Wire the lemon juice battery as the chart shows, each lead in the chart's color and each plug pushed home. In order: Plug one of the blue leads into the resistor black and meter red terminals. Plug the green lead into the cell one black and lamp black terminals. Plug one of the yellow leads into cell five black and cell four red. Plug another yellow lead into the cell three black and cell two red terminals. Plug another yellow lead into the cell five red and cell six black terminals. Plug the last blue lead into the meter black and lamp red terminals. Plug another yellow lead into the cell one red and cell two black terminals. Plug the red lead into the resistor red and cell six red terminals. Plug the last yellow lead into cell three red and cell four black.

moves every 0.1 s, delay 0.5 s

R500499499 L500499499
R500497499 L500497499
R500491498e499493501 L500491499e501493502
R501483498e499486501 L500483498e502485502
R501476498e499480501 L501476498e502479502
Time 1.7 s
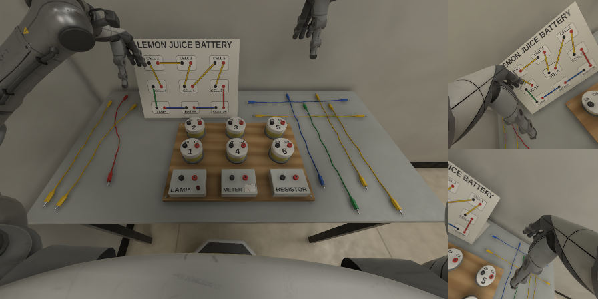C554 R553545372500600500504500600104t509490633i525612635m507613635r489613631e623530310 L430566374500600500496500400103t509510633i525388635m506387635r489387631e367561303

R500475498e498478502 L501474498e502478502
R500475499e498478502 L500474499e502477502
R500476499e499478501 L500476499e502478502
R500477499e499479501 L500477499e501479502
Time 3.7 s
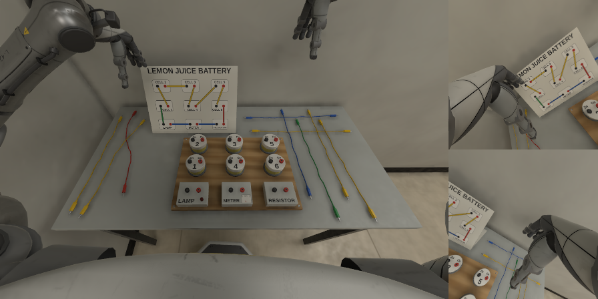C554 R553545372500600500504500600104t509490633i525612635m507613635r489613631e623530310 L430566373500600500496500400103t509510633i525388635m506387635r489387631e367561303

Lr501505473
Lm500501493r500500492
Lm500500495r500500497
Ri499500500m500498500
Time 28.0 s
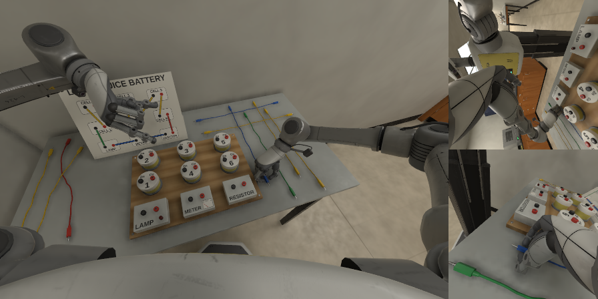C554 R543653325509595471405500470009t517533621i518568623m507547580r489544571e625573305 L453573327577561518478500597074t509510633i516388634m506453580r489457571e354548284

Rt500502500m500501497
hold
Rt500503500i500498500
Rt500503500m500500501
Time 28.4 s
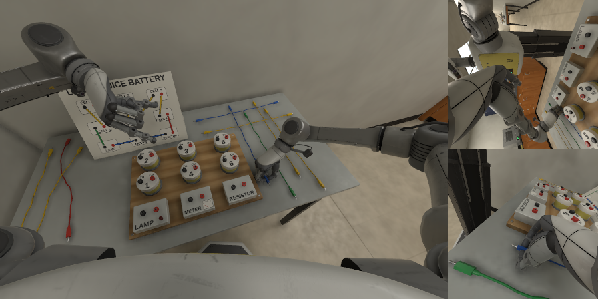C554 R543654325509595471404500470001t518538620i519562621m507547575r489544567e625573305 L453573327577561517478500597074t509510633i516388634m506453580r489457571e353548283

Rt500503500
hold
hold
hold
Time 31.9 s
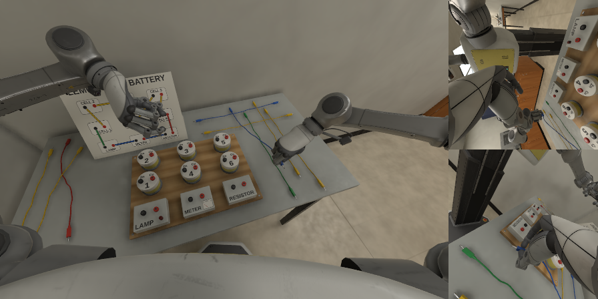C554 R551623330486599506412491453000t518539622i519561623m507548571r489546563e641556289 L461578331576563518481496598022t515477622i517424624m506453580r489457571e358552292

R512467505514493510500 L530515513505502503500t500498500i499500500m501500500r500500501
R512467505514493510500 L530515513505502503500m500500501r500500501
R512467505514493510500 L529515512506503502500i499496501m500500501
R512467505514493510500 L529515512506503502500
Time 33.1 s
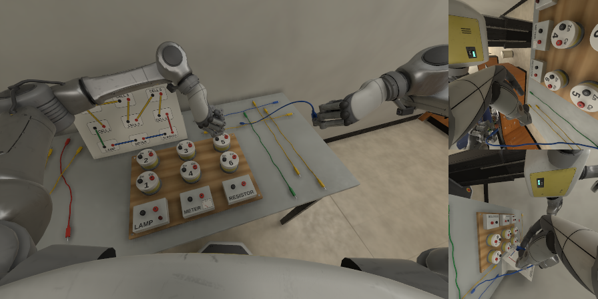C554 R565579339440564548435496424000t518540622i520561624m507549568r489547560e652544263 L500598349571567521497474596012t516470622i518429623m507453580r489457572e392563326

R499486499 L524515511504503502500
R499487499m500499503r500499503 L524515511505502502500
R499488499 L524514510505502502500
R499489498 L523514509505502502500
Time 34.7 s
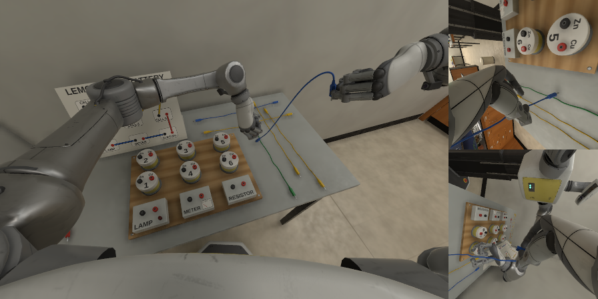C554 R567560341433553551440500420000t518540622i519561624m507547571r489545564e652539261 L533619365567569525511456589012t516470622i518429623m507453580r489457572e429567338

hold
hold
L499507501499500499500
L500516503498501499500
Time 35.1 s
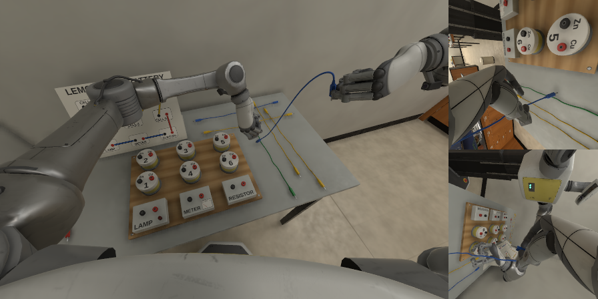C554 R567560341433553551440500420000t518540622i519561624m507547571r489545564e651539261 L533619365567569525511456589012t516470622i518429623m507453580r489457572e429567337

L500526505497501498500
L500533506496501498500
L501536506496501498500
L502535506497501498500
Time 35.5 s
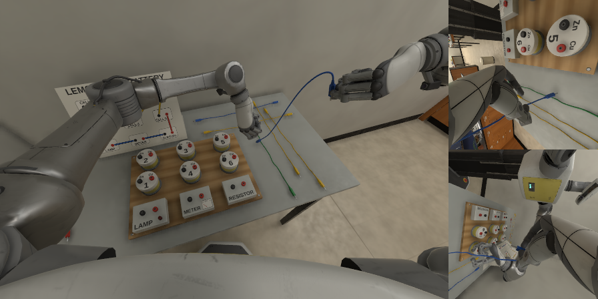C554 R567560341433553551440500420000t518540622i519561624m507547571r489545564e652540262 L533619365567569525511456589012t516470622i518429623m507453580r489457572e429567337

L506529505498500498500
L510522503499500499500
L511516502
R499499498 L511513501
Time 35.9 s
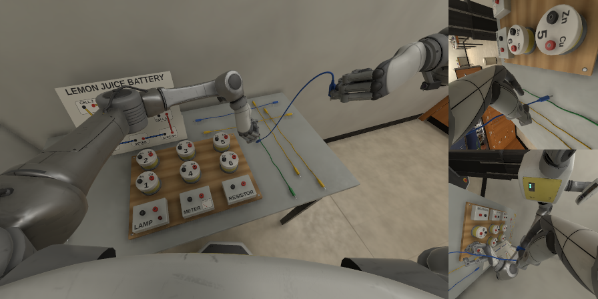C554 R567560341433553551440500420000t518540622i519561624m507547571r489545564e652540262 L533629367569569521512461591012t516470622i518429623m507453580r489457572e432574336

L508508501
L505504500
hold
hold
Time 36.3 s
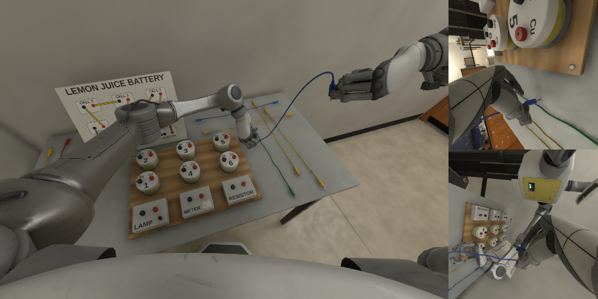C554 R567560341433553551440500420000t518540622i519561624m507547571r489545564e652539261 L536642369571568517512464593012t516470622i518429623m507453580r489457572e440582333

hold
Lt500498500i500501500
Lt501495500i501505500
Lt501495500
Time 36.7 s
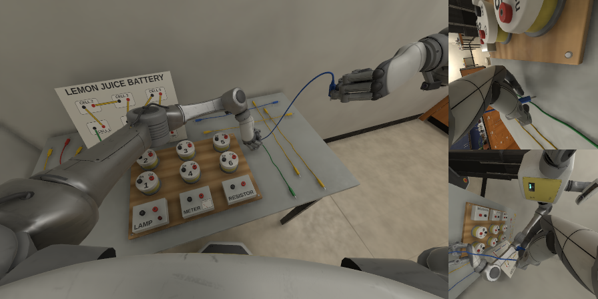C554 R567560341433553551440500420000t518540622i519561624m507547571r489545564e651539261 L540647370571568517512464593012t516470622i518429623m507453580r489457572e445584333

Lt501495500i501505500
Lt501495500i500505500
Lt501495500i500505500
Lt501495500i500505500
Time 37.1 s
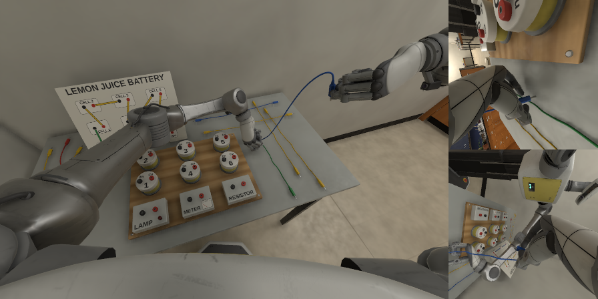C554 R567560341433553551440500420000t518540622i519561624m507547571r489545564e651540261 L540647370571568518512464592011t516469622i518430624m507453580r489457572e446584333

Lt500499499i500501499
Lt500495498i501505497m500500499r500500498
Lt501490496i502510495m500500496r500500497
Lt501487495i502512494r500500497
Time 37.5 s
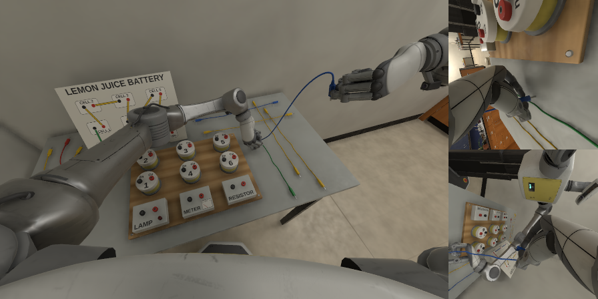C554 R567560341433553551440500420000t518540622i519561624m507547571r489545564e651540261 L540647370571568518512464592002t518462622i519436624m507453580r489457572e446584333

Lt501488495m500500497r500500497
Lt501488496m500500497r500500497
Lt501489496i502512494m500500497r500500497
Lt500489496m500500497r500499497
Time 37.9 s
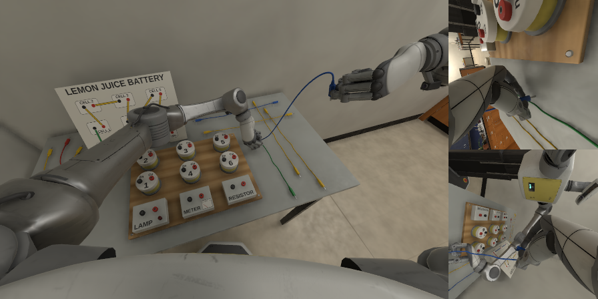C554 R567560341433553551440500420000t518540622i519561624m507547571r489545564e651540261 L540647370571568518512464592000t518461622i519437623m507453579r489457571e446584333

Rt501505499i501496498m500500501 L499498499t500489496m500500497r500499497
Rt501505498i501495497m500501500r500500499 L499491498499499499500t500489496m500500497r500499497
Rt501506498i501494497m500501498r500500498 L498482497499498499500t500489496m500500497r500499497
Rr500501498 L496468497498496498500t500489496m500499497
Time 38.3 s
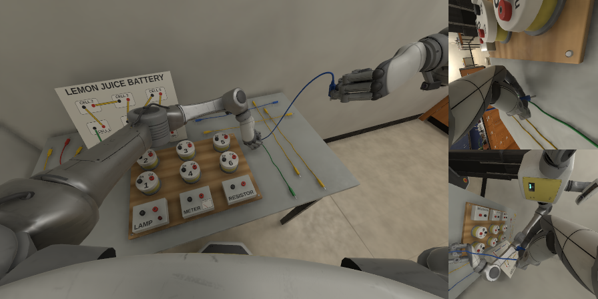C554 R567560341433553551440500420000t518540622i519561624m507547571r489545564e651540261 L540647370571568518512464592000t518460622i519438623m507453575r489456567e446584333

Rm500500498r500501498 L495455496497495497500t500489496r500499498
L495447495496494496500t500489496m500499498r500499499
R498499498m500500499 L495444494495494496500t500489496r500499499
R495500497500499500500 L494445494495494496500t500489496
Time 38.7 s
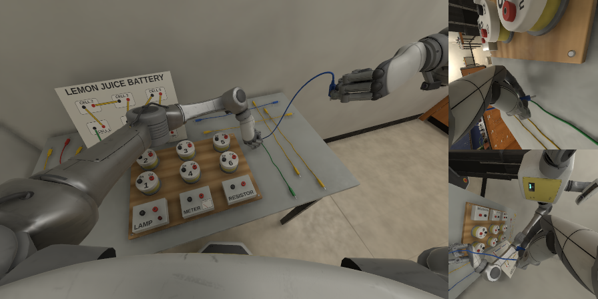C554 R567560341433553551440500420000t518540622i519561623m507548571r489545563e651539261 L540645370572568518510465593000t518460622i519438623m507453571r489455563e445584333

R491501494500498501500 L493447493495494496500t500489496
R482503490500496501500 L486457487495494496500t500489496
R475504487501494501500 L477469478496494496500t500489496
R470505485501493501500 L467482469496494496500t500489496
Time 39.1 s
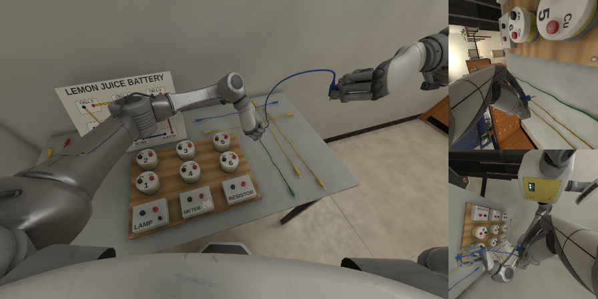C554 R567560341433553551440500420000t518540622i519561623m507548569r489546561e652540261 L539626369573566521501468595000t518460622i519438623m507452568r489454560e437578335

R469505484500493501500 L461490464495494495500t500489496
R469505483500492501500 L458495461495494495500t500489496
R470506483500492501500 L458496460495494496500t500489496
R470506484501493501500e494511521 L459496460495494496500t500489496
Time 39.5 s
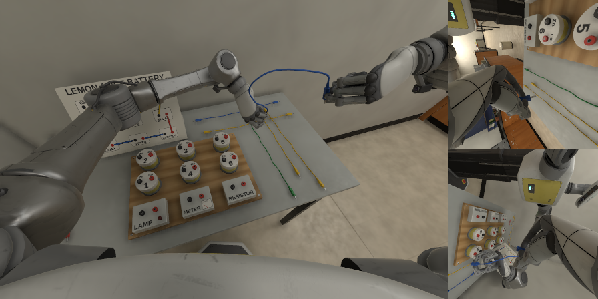C554 R561561338430552548443499418000t518540622i519561623m507548568r489546561e651541263 L534606365574564523491475596000t518460622i519438623m507452567r489454560e426570336

R470506484501493501500e492510522 L459495461495495496500t500489496
R470506484500492501500t501507497 L459496461495495496500t500489496
R470506484500492502500 L459496460495494496500t500489496
R470506484500492501500t501506498 L458496460495494496500t500489496
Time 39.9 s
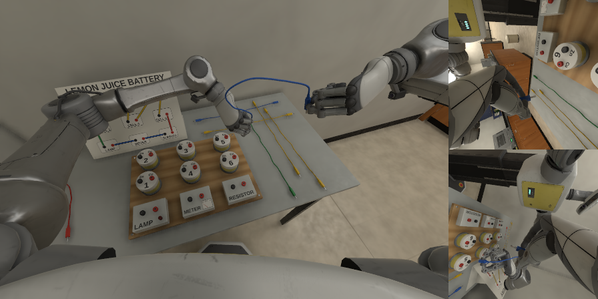C554 R549564331424551540453499412000t518540622i519561623m507548568r489546561e650546269 L519601350575560528480481596000t518460622i519438623m507452567r489454560e404572329

R470506484500493501500 L459496461495494496500t500489496
R471510485501492501500 L461496462496495496500t500489496
R474516487501491502500 L464496464496495497500t500489496
R478528490500491502500 L473497473496496498500t500489496
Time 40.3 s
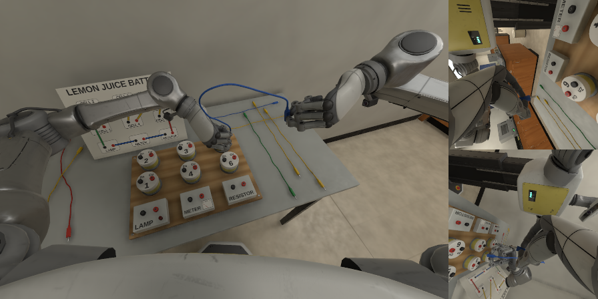C554 R536567325419549532462499407000t518540622i519561623m507548568r489546561e647551277 L502600334575558531470489595000t518460622i519438623m507452567r489454560e383574316

R482539492500490502500 L483499483498498498500t500489496
R485546494501489501500t501507497 L493500493t500489496
R486550495501489501500t501508497i501492497 Lt500489496
R486550495500489501500t502510496i502491496 L500500499t500489496
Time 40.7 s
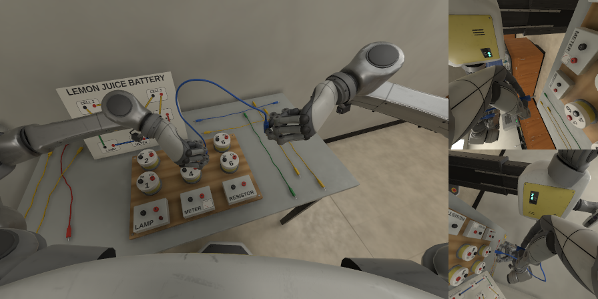C554 R523571318415548523474499404000t518540622i519561623m507548568r489546561e642558287 L485597318575556534461497592000t518460622i519438623m507452567r489454560e364573295

R485550494500489501500t502511496i502490495m500501499 Lt500489496
R485549494501489501500t502512495i502489494 Lt500489496
R486547494501490501500t502513495i502488494 Lt500489496
R490543496501492501500t502513495 Lt500489496
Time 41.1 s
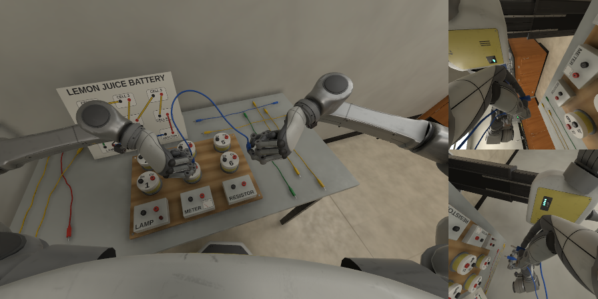C554 R515589315411545509489499401000t518540622i519561623m507548568r489546561e635570295 L479597312575555535458500591000t518460622i519438623m507452567r489454560e356570283

R494537498501495500500t502513495 Lt500489496
R498531498t502513494e492511501 L501499499t500489496
R500526498e496508499 Lt500489496
R501518499 Lt500489496
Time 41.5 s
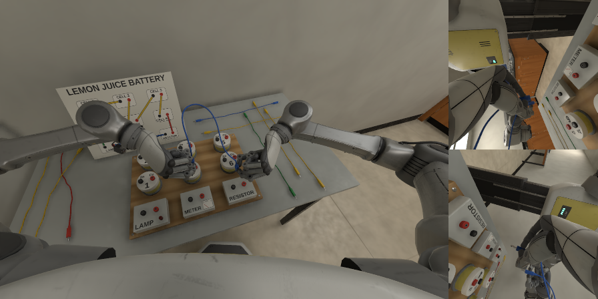C554 R509610313410542495506499400000t518540622i519560624m507549568r489546561e625585299 L478597312575555535458500591000t518460622i519438623m507452567r489454560e356570282

R501511499t501509496i501491495r500500499 Lt500489496
R501505499t501506498i501495498 Lt500489496
Lt500489496
Lt500489496
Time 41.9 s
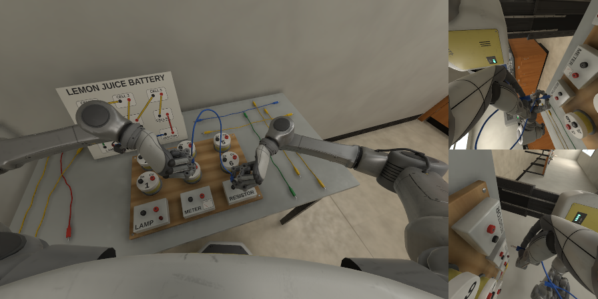C554 R506626311410542489512500401000t518540623i519560624m507549568r489546561e619593300 L479597312575555535458500591000t518460622i519438623m507452567r489454560e356569282

Ri501494497 Lt500489496
Lt500489496
Lt500489496
R501499500 L501499499t500489496
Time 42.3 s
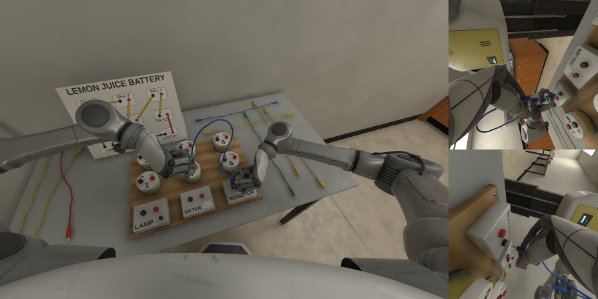C554 R506630311410542489512500401000t518540623i519560624m507549568r489546560e618595299 L479597312575555535458500591000t518460622i519438623m507452567r489454560e356569283

L502500499t500489496
Lt500489496
R501499499 Lt500489496
Lt500489496
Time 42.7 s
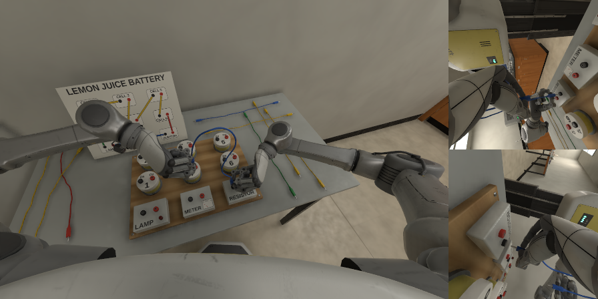C554 R507630311410542489512500401000t518540623i519560624m507549568r489546560e618595299 L479597312575555535458500591000t518460622i519438623m507452567r489454560e356569283

Lt500489496
Lt500489496
Lt500489496
Lt500489496
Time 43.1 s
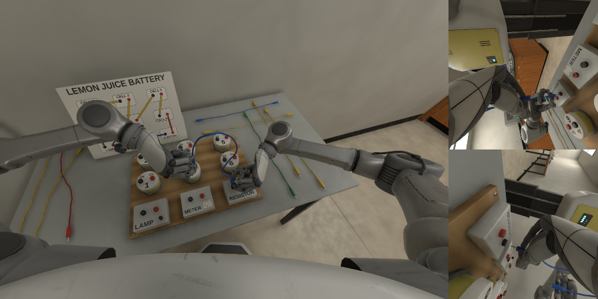C554 R507630312410542489512500401000t518540623i519560624m507549568r489546560e618595299 L479597312576555535458500591000t518460622i519438623m507452567r489454560e356570283

Lt500489496
Lt500489496
R501501499 Lt500489496
R502503498 Lt500489496
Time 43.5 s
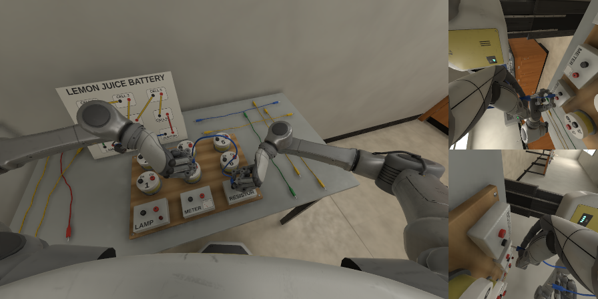C554 R507630312410542489512500401000t518540623i519560624m507549568r489546560e618595299 L479597312575555535458500591000t518460622i519438623m507452567r489454560e356570283

R503504498 Lt500489496
R502504499 Lt500489496
R501503499 Lt500489496
R501503499 Lt500489496
R501504499 Lt499489496
R501504499 Lt499489496
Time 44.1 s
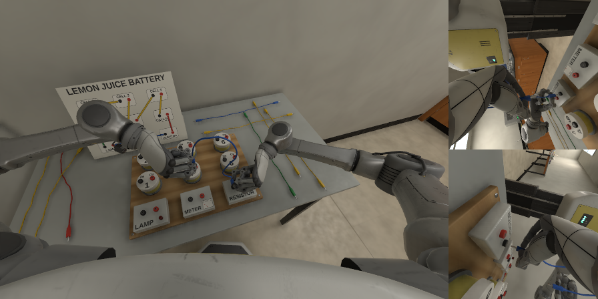C554 R507631312410542489512500401000t518540623i519560624m507549568r489546560e618595299 L479597312575555535458500591000t518460622i519438623m507452567r489454560e356570283

R501503499 Lt499489496
R502503499 Lt499489496
R502503500 Lt499489496
R502504500t502508497 Lt499489496
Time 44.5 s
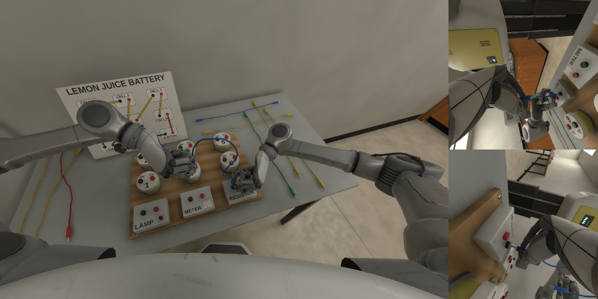C554 R508632312410542489512500401000t518540623i519560624m507549568r489546560e618596298 L479597312575555535458500591000t518460622i519438623m507452567r489454560e356570283

R502505499t502509496i501492496 Lt499489496
R502506499t502510496i502491496 Lt499489496
R501504499t502512495i502490495 Lt499489496
Rt502513494i502489494 Lt499489496
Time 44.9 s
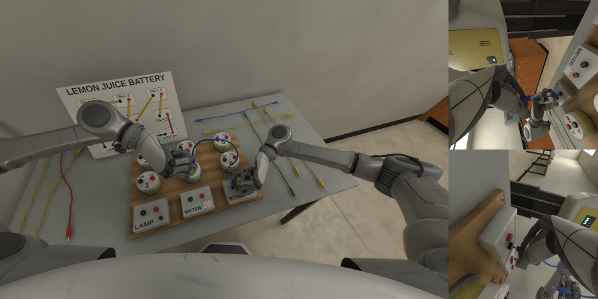C554 R508634312410542489512500401000t518540623i519560624m507549568r489546560e618597298 L479597312575555535458500591000t518460622i519438623m507452567r489454560e356570283

R501502499i502488493 Lt499489496
Ri502488494 Lt499489496
Lt499489496
Lt499489496
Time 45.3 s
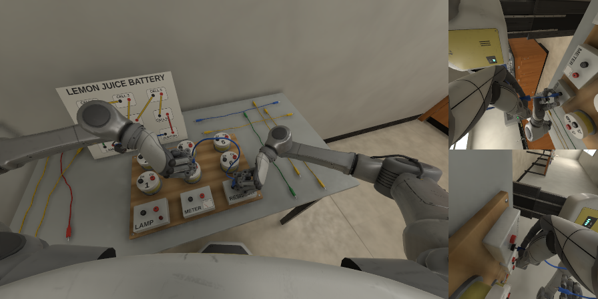C554 R508636312410542489512500401000t518540623i519560624m507549568r489546560e618597298 L479597312575555535458500591000t518460622i519438623m507452567r489454560e356570283

Lt499489496
Lt499489496
Lt499489496
Lt499489496
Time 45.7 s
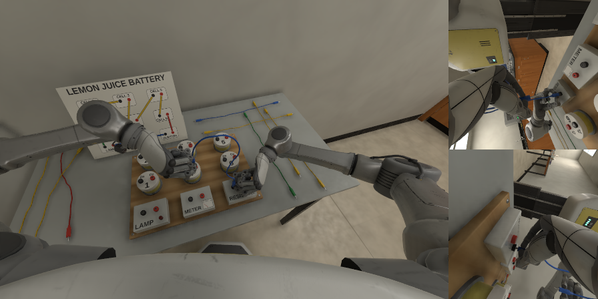C554 R508636312410542489512500401000t518540622i519560624m507549568r489546560e618598298 L479597312576555535458500591000t518460622i519438623m507452567r489454560e356570283

R501501499t501508497i501493497 Lt499489496
R501500499t500501500i500499500 Lt499489496
Rt500499500i500501500 Lt499489496
R500499499 Lt499489496
R500496499t500499500i500501500 Lt499489496
R500490499t500498500i500502500 Lt499489496
R500485498t499495500i499505500 Lt499489496
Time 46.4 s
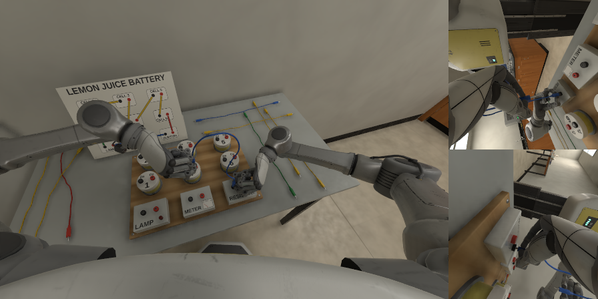C554 R508636312410542489512500401000t518540622i519560624m507549568r489546560e618598298 L479597312576555535458500591000t518460622i519438623m507452567r489454560e356570283

R498483498t499496500 Lt499489496
R497486498t500499500i500501500m500499505r500498505 Lt499489496
R497492497m500499506r500497507 Lt499489496
Rt500502500m500500506r500497507 Lt499489496
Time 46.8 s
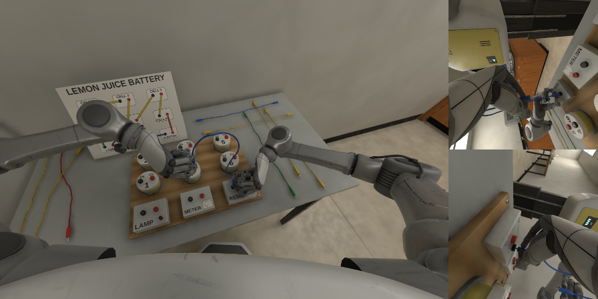C554 R508636312410542489512500401000t518539623i519562624m507549568r489546560e618597298 L479597312575555535458500591000t518460622i519438623m507452567r489454560e356570283

R499500498m500500506r500499506 Lt499489496
R500500499t500502500i500498500m499499507r500500505 Lt499489496
Rt501505500i501495500 Lt499489496
Rt501506500i500495500 Lt499489496
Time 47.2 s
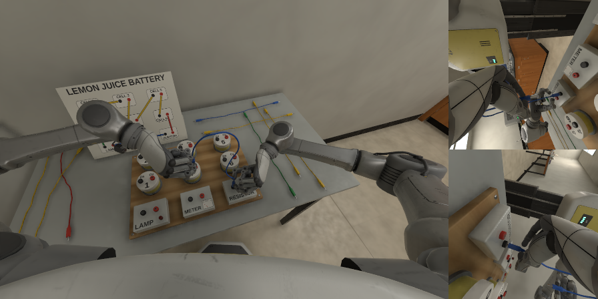C554 R508630312410542489512500401006t517535623i518566624m507549569r489546561e619595299 L479597312575555535458500591000t518460622i519438623m507452567r489454560e356570283

Rt501506500i500494500m500500501 Lt499489496
Rt500500499i500495500 Lt499489496
Rt500503499i500498499 Lt499489496
Rt501507498i501494497m500500499r500500499 Lt499489496
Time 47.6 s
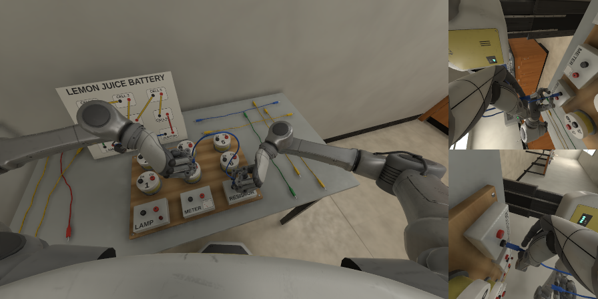C554 R507629311410542489512500401003t517537623i519565624m507548577r489543570e619595299 L479597312575555535458500591000t518460622i519438623m507452567r489454560e356570283

Rt502512496i502491495m500500496r500500497 Lt499489496
Rt501513495i502489494 Lt499489496
R500502499t501512495m500500497r500500497 Lt499489496
R500505499t501512496m500500497r500500497 Lt499489496
